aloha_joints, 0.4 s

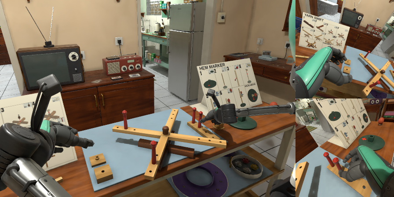R joints -8 32 -26 99 -34 -73 153, 415 -345 79, 71 -5 -70, -7 -100 1, 14, tips 15 27 124, 15 67 126, 7 44 74, -10 41 66, -22 39 60. L joints -1 22 20 108 70 -73 15, 442 263 284, 7 -79 -62, -100 -9 0, 48, tips 15 -15 124, 21 -78 125, 4 -78 125, -12 -79 122, -27 -81 109. Torso joints 429. Base. Camera 62 443 552, 61 -68 -40, -75 -66 -2
[-0.023, 0.385, 0.352, 1.882, 1.213, -1.282, 0.258, 0.50, 0.015, -0.015, 0.124, 0.021, -0.078, 0.125, 0.004, -0.078, 0.125, -0.012, -0.079, 0.122, -0.027, -0.081, 0.109, -0.148, 0.556, -0.452, 1.732, -0.586, -1.278, 2.676, 0.14, 0.015, 0.027, 0.124, 0.015, 0.067, 0.126, 0.007, 0.044, 0.074, -0.010, 0.041, 0.066, -0.022, 0.039, 0.060, 0.429, 0.000, 0.000, 0.000]

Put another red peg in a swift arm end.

[-0.023, 0.385, 0.352, 1.883, 1.213, -1.282, 0.258, 0.50, 0.015, -0.015, 0.124, 0.021, -0.078, 0.125, 0.004, -0.078, 0.125, -0.012, -0.078, 0.122, -0.027, -0.081, 0.109, -0.085, 0.507, -0.471, 1.590, -0.619, -1.213, 2.706, 0.07, 0.015, 0.030, 0.124, 0.015, 0.063, 0.125, 0.007, 0.043, 0.074, -0.010, 0.041, 0.066, -0.021, 0.039, 0.059, 0.429, 0.000, 0.000, 0.000]
